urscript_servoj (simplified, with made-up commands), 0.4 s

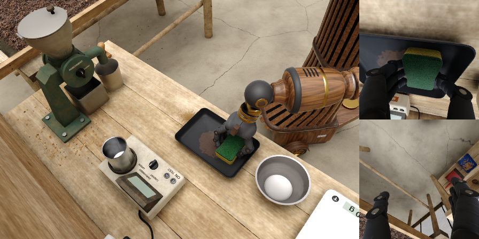R joints 53 0 62 0 -114 -90, 698 -237 175, 0 0 -100, 0 100 0, 126, tips 0 -75 145, 23 74 147, 0 74 147, -23 74 147. L joints -2 54 91 46 -71 -43, 508 579 32, 31 13 -94, -69 72 -12, 54, tips 0 38 145, 23 -34 147, 0 -34 147, -23 -34 147. Torso joints 855. Camera 602 1012 841, 7 -57 -82, -99 4 -12
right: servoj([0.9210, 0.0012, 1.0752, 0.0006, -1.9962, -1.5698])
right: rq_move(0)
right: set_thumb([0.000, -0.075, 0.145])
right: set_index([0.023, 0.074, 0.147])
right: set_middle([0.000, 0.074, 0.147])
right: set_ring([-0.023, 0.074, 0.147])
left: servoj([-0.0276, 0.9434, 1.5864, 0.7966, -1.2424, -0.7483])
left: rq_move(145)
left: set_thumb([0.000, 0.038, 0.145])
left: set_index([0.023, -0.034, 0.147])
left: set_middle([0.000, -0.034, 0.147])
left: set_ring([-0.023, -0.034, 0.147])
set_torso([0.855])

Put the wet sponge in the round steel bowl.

left: servoj([-0.0213, 0.9366, 1.5836, 0.7914, -1.2472, -0.7513])
left: rq_move(177)
left: set_thumb([0.000, 0.035, 0.145])
left: set_index([0.023, -0.032, 0.146])
left: set_middle([0.000, -0.033, 0.147])
left: set_ring([-0.023, -0.032, 0.146])
